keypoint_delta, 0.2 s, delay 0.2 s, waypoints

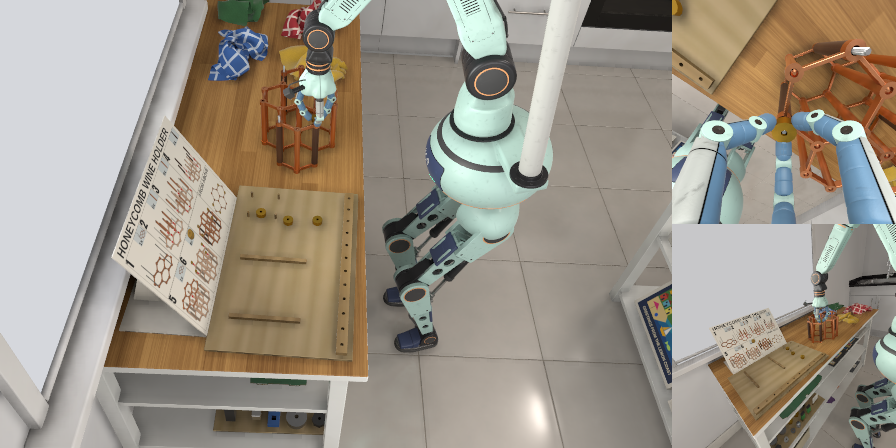R 6 1018 1267, 0 100 0, -17 0 98, 20, tips 0 -18 145, 16 8 146, -16 9 146. Base. Camera 1189, 4 75 66, 100 -6 0

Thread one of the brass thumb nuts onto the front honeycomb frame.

R500501500477500519523500481t501507497i491497496m510491494 B500500500
